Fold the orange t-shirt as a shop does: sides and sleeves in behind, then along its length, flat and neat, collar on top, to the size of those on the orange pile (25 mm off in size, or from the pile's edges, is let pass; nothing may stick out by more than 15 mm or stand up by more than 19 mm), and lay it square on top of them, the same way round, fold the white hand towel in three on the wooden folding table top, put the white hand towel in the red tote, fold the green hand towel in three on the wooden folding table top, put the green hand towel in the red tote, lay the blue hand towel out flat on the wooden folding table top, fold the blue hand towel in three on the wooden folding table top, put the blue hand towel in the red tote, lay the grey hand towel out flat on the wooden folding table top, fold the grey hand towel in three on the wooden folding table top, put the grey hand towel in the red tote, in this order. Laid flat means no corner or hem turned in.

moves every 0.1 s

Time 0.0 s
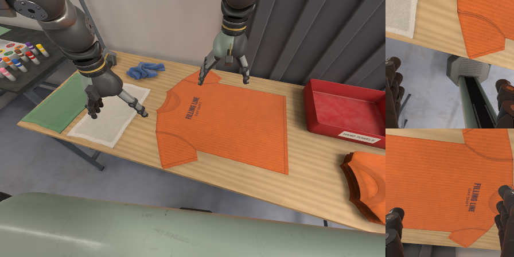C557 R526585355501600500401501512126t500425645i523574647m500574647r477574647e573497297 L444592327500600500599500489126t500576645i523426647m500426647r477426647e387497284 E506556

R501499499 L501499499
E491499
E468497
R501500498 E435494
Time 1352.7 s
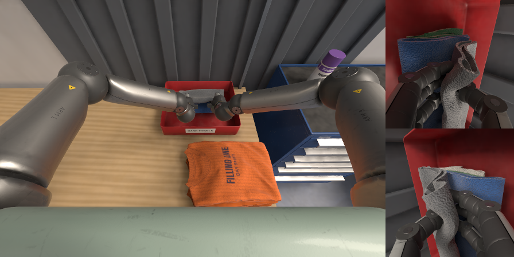C558 R532660395499560580500580440007t500490647i523504647m500514648r477505647e589564315 L493660395500559580500420559006t500511646i523496646m500487648r477496647e435564321 E500557

hold
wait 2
Lt500501498i500497500m500501499r500497500
Lt500504499
L500499498t500505499i500497500r500497500
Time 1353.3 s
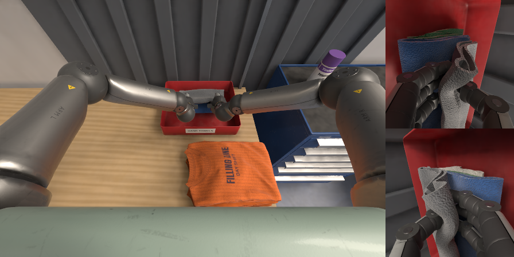C558 R532660395499560580500580440007t500490647i523504647m500514648r477505647e589564315 L493660395500560580500420560008t500513646i523495646m500487648r477494647e435564321 E500557

Lt500507500i500496500r500497500
Lt500508500i500496500r500496500
Lt500508501
Lt500509501i500498500
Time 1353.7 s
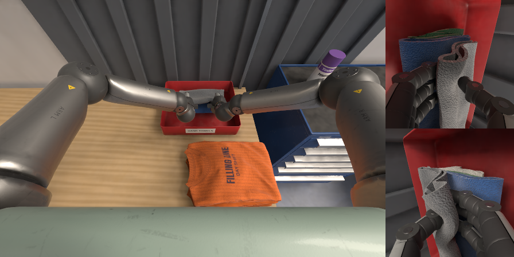C558 R532660395499560580500580440007t500490647i523504647m500514648r477505647e589564315 L493660395500560580500420560016t500522645i523490647m500488647r477490647e435564321 E500557

Lt500509500
Lt500508500
Lt500508500
Lt500509500
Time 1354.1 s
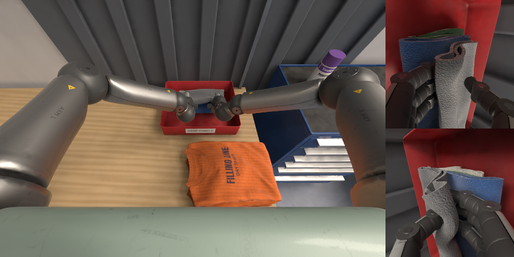C558 R532660395499560580500580440007t500490647i523504647m500514648r477505647e589564315 L493660395500560580500420560025t500531646i523489647m500488647r477489647e435564321 E500557

L499499499t500509499
Rt500502497i500503500m500497498r500503500 Lt500508499
Rt500496499 Lt500507499
Rt500496499i500503500r500503500
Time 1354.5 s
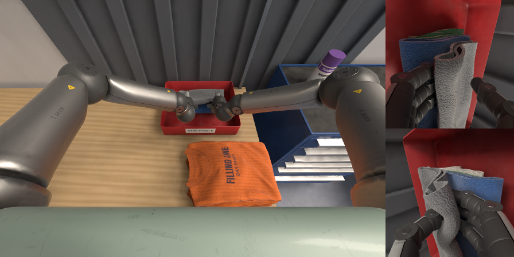C558 R532660395499560580500580440008t500489647i523505647m500515648r477507647e589564315 L493660395500560580500420560034t500539645i523489647m500488647r477489647e435564321 E500557

Rt500496499i500503500m500497499r500503500
Rt500496499i500504500r500503500
Rt500496499i500504500
Rt500495499r500501499
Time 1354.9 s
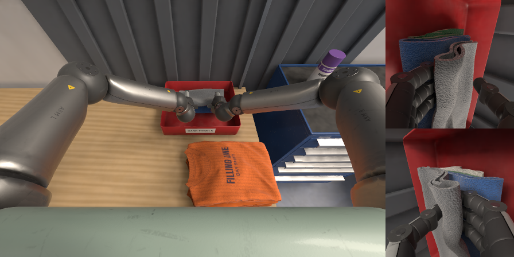C558 R532660395499560580500580440012t500483646i523510647m500513647r477511647e589564315 L493660395500560580500420560037t500543645i523489647m500488647r477489647e435564321 E500557

Rt500494499
Rt500493500
Rt500492500
Rt500491500
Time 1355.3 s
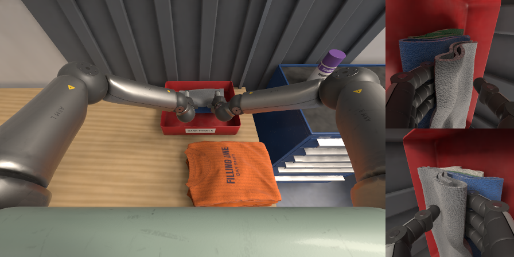C558 R532660395499560580500580440018t500476646i523511647m500512647r477511646e589564315 L493660395500560580500420560037t500543645i523489647m500488647r477489647e435564321 E500557

Rt500491500
Rt500491500
Rt500491500
R499499499499500500500t500491500
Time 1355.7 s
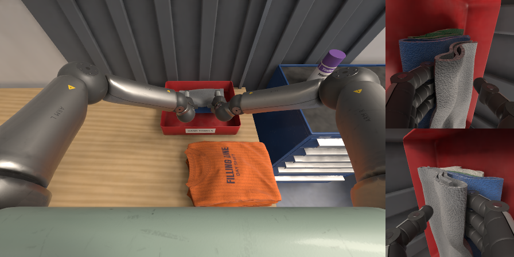C558 R532660395499560580500580440027t500467646i523512647m500512647r477511646e589564315 L493660395500560580500420560037t500543645i523489647m500488647r477489647e435564321 E500557

R499499497497500500500t500491499 L500499497498500499500
R500500496495500500500 L500500496495500499500
R500501494492500500500 L500501494492500500500
R500502492489500500500 L500501492489500500500
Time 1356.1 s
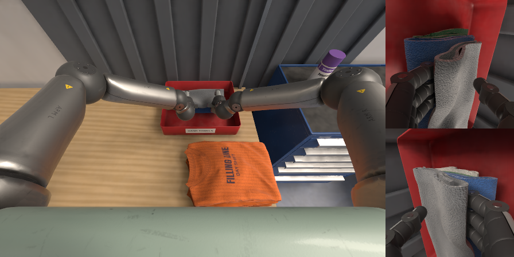C558 R532661394499566575500575434036t500458645i523512647m500512647r477511646e590564314 L493661393500565576500424565037t500543645i523489647m500488647r477489647e434564321 E500557

R499501491489500500500 L500501492488500500500
R499501491489500499500 L500501492489500500500
R500501492490500499500 L500501491490500500500
R499500492491500500500 L500501491491500500500
